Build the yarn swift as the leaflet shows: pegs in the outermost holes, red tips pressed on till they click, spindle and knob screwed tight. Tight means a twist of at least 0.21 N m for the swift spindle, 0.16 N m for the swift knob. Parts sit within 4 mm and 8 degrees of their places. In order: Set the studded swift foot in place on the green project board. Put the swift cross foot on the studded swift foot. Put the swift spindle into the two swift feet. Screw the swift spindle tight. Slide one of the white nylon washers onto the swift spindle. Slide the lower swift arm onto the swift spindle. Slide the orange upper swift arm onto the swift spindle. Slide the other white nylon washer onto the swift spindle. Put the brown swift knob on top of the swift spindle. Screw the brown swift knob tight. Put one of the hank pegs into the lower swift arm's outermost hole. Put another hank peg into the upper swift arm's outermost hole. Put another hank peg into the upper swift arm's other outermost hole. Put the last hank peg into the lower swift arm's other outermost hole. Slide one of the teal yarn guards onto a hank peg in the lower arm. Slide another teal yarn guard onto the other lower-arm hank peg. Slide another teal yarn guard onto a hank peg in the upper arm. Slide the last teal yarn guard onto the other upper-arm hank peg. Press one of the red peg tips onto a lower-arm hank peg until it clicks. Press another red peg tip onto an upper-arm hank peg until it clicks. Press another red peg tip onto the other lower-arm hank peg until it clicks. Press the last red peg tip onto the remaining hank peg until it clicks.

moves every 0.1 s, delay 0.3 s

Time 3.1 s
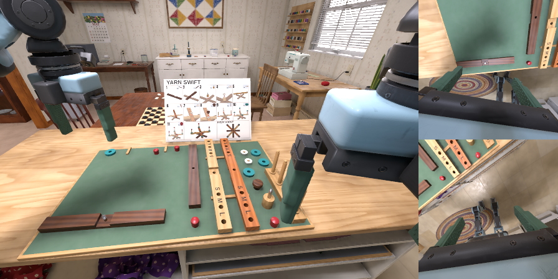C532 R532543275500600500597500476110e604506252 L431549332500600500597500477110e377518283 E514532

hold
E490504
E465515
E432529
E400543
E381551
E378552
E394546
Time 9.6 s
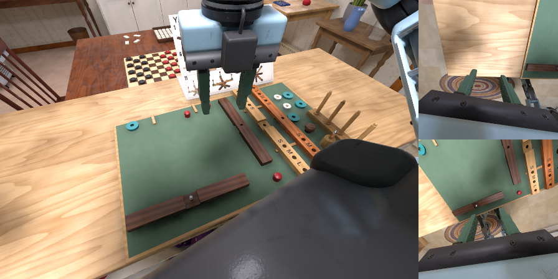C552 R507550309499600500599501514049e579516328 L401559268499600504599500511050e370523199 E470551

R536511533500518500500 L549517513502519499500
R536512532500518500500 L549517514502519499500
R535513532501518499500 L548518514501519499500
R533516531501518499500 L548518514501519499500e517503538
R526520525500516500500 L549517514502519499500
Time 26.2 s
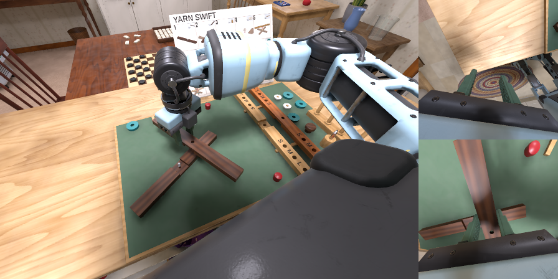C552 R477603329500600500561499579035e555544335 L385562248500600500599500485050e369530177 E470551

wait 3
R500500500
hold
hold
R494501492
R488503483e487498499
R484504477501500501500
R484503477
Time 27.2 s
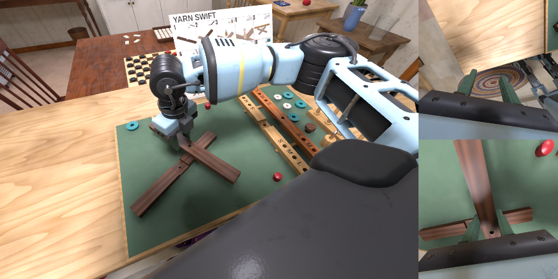C552 R476604328500600500560500580035e553544334 L385562248500600500599500485050e369530176 E470551

R489505484
R495506492
R498504497
hold
R500500500
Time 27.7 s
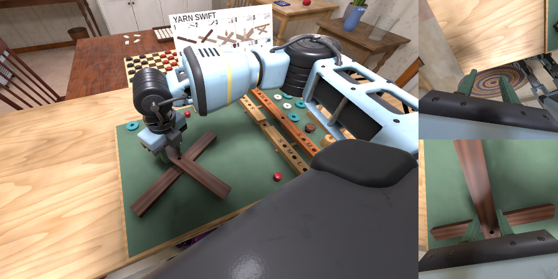C552 R469606318499600501560500580035e545545333 L385562248500600500599500485050e369530177 E470551

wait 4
R500500500
hold
R500502500
R500504500
R500505500
R501504499
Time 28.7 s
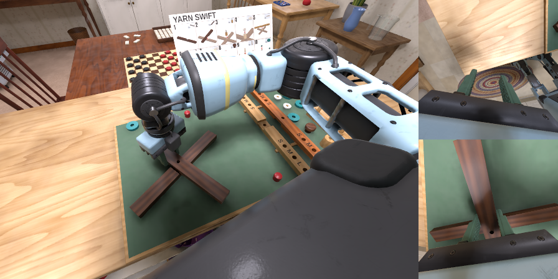C552 R469608317499600501560500580035e545546333 L385562248500600500599500485050e369530176 E470551

R502503499
R501502499
R501502499
R500502500
R500502500
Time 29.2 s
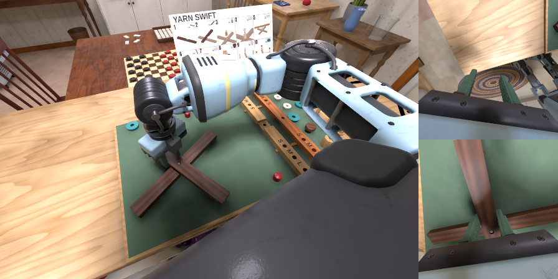C552 R469610317499600501560500580035e545547333 L385562248500600500599500485050e369530176 E470551

R499503500
R500505500
R500506500
R500505501
R500504500
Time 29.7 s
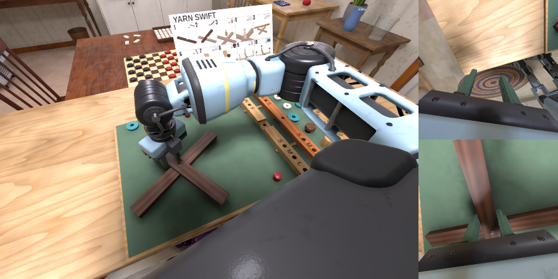C552 R469612317499600500560500580035e545548333 L385562248500600500599500485050e369530176 E470551

R500503500
R500500500
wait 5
R500500500500500500513
hold
hold
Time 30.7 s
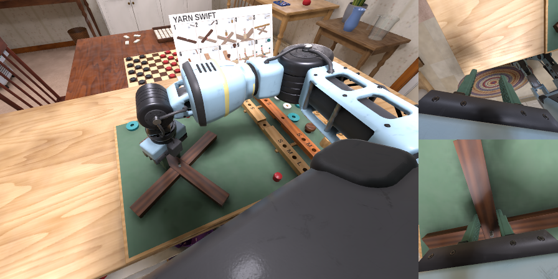C552 R469613317499600500560500580035e545549333 L385562248500600500599500485050e369530176 E470551

hold
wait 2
R500491500
R500483500
R501478500501502500500
R505478500500504500497
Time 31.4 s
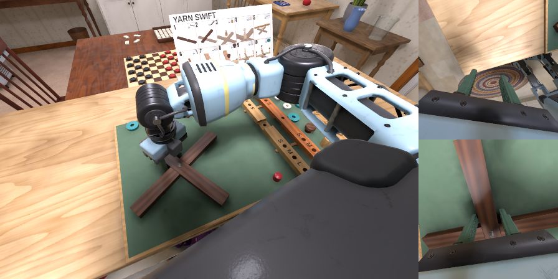C552 R469611317499600500560500580048e545548333 L385562248500600500599500485050e369530176 E470551

R517478502500510500500
R529481504500516500500
R536485505500518500500
R538490505499519500500
R539493505499519500500
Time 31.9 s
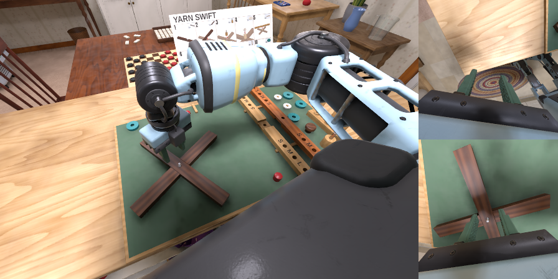C552 R476600318499600501571500570045e552542334 L385562248500600500599500485050e369530176 E470551

R539495506500519500500
R539495506500519500500e540495494
R540495506500519500500e542495492
R540496506500518500500e541497489
R540497505499518499500e541499487
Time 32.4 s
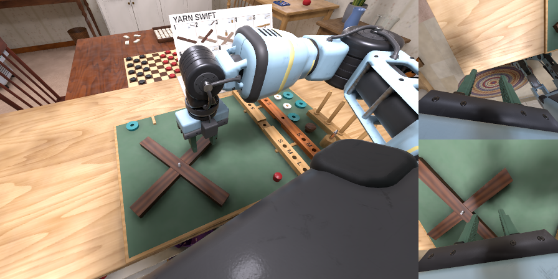C552 R497596321499600501592501540045e575541333 L384563248500600500599500485050e369530176 E470551

R539495505499519500500
R539497505500519500500
R539495506500519500500
R539495506499518500500
R540495505500518499500
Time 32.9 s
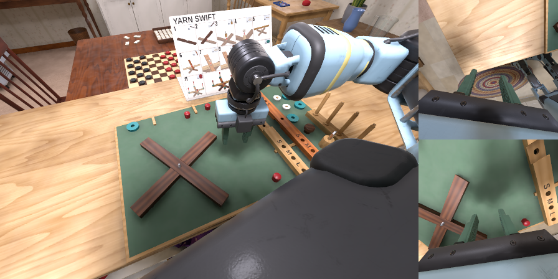C552 R519594325499600501600501505045e597541326 L384564248500600500599500485050e369530176 E470551

R540496505500519499500
R539496506500519500500
R539496506500519500500
R539495505499519500500
R540495505499518500500
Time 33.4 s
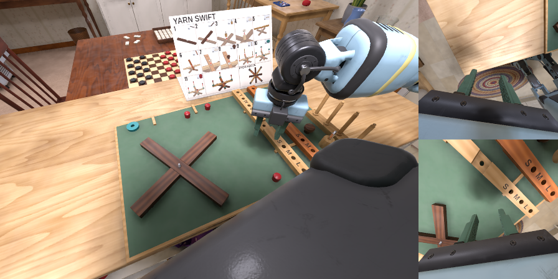C552 R541592328499600501595501470045e617540312 L384563248500600500599500485050e369530176 E470551

R540496506500518500500e523504469
R539496506500519500500e521505469
R539495505500519500500e519504470
R540495506500519500500e516503471
R540498506500519499500e514504472
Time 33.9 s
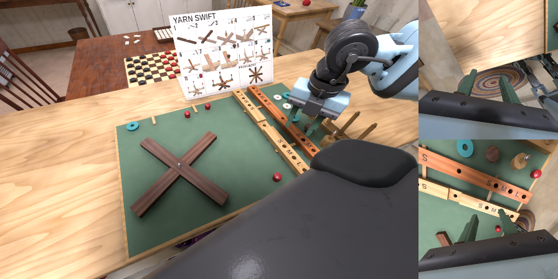C552 R563588331499600500579501438045e631540294 L385562248500600499599500485050e369530176 E470551

R539500506500518499500
R539503505500518500500
R536507505500518500500
R525513504500514500500
R513517502500509500500
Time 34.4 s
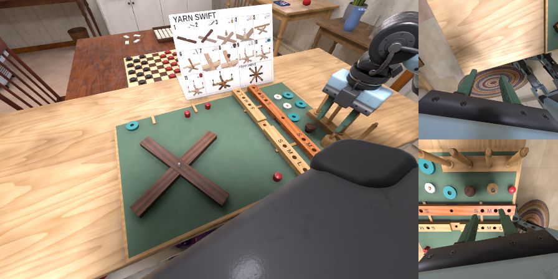C552 R584587334499600501552501415045e638542278 L385562248500600500599500485050e369530176 E470551

R505511501
R501503500
R500500500500500500500
hold
hold
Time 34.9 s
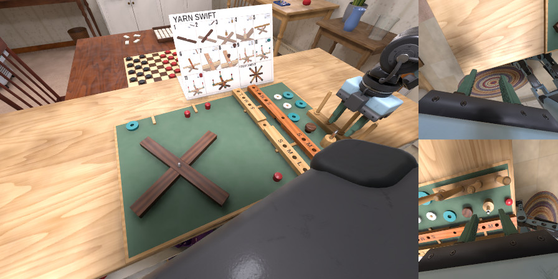C552 R592593336499600500539501408045e640541274 L385562248500600500599500485050e369530176 E470551

hold
R500509500
R500518500e500502500
R500523500500500499500e500503501
R500524500e500503501
R500524500e500500501
R500522500
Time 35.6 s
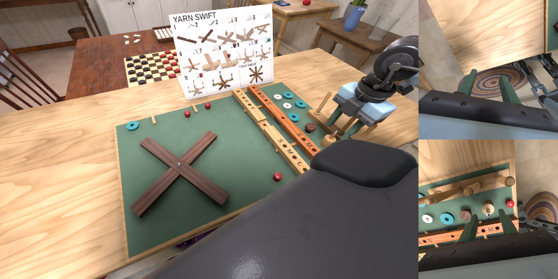C552 R592599336500600500539500408045e640542274 L385562248500600500599500485050e369530177 E470551

R500517500
R500512500
hold
R501501500
hold
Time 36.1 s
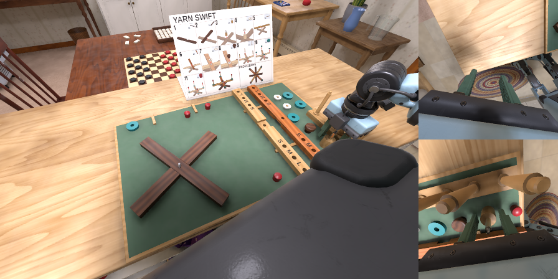C552 R592610336500600500539500408045e639542275 L385563248500600500599500485050e369530176 E470551

R500500500
hold
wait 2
R500500500500500500460
R500500500500500500460
R500500500500500500464
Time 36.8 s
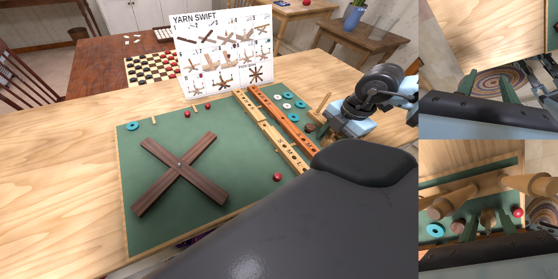C552 R592611336500600500539500408045e639542275 L385563248500600500599500485050e369530176 E470551

hold
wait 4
R498487500
R493474499
R479470496
R465471493e494502518
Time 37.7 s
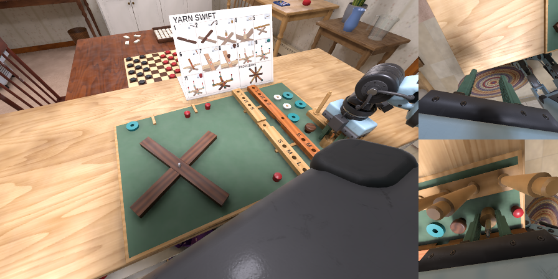C552 R592610335500600500539500408031e639542275 L385563248500600500599500485050e369530176 E470551

R455479492e490502528
R450488491e486500535
R448494490
R447497490
R447498490
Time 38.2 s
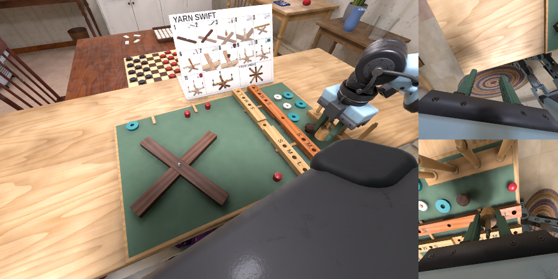C552 R575596332500600501539500408031e635542286 L385562248500600500599500485050e369530177 E470551

R447498490
R447498490
R447498490
R448498490e457495538
R448498490e451495535
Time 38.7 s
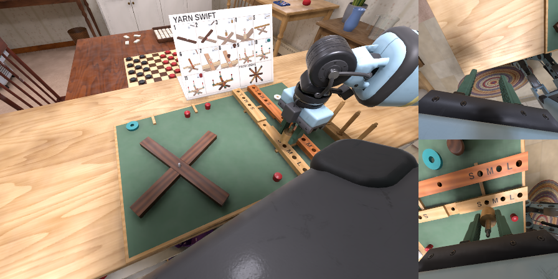C552 R546594326501600500539500408031e619540310 L385562248500600500599500485050e369530177 E470551

R448497490e450494531
R447498490
R447498490
R447498490
R447498491500501501500
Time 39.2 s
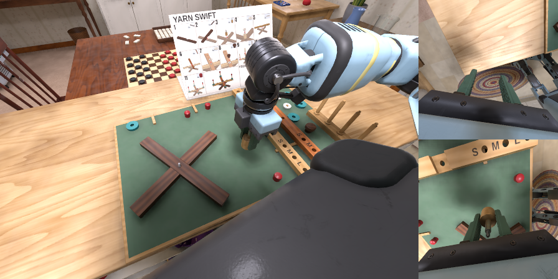C552 R517593321501600500539500408031e591538328 L385562248500600500599500485050e369530177 E470551

R448500490e445496508
R449505490
R451509491
R466516494
R483519497
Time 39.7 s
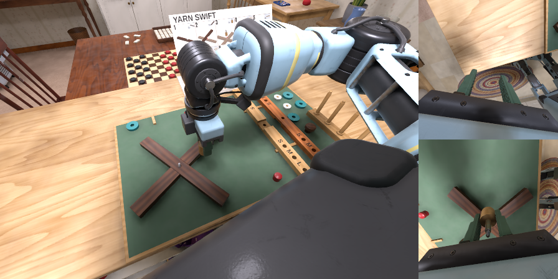C552 R488593315500600500538500407031e560537335 L384563248500600500599500485050e369530177 E470551

R495513499
hold
R500500501
hold
hold
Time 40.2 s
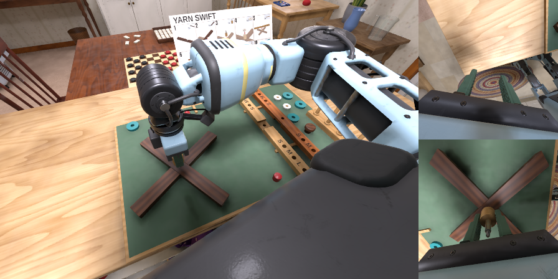C552 R476600312500600500538500407031e550541334 L384563248500600500599500485050e369530176 E470551

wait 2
R501501499
R501504499
R501505499
R501505499
R501506500
